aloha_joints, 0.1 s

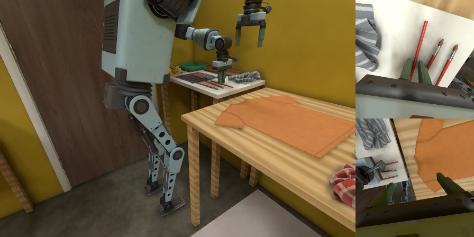R joints -16 131 21 125 111 -58 48, 376 -320 1038, 0 0 -100, 0 -100 0, 110. L joints 85 -11 -99 66 73 -78 -10, 406 -130 820, -1 0 -100, -100 0 1, 18. Torso joints 481. Base. Camera -375 -917 1127, 46 77 -44, 84 -53 -6
[1.480, -0.192, -1.722, 1.152, 1.274, -1.361, -0.168, 0.17, -0.274, 2.278, 0.370, 2.180, 1.939, -1.016, 0.831, 1.00, 0.481, 0.000, 0.000, 0.000]

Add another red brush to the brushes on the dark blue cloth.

[1.472, -0.195, -1.725, 1.141, 1.268, -1.354, -0.173, 0.17, -0.274, 2.278, 0.370, 2.180, 1.939, -1.016, 0.831, 1.00, 0.481, 0.000, 0.000, 0.000]
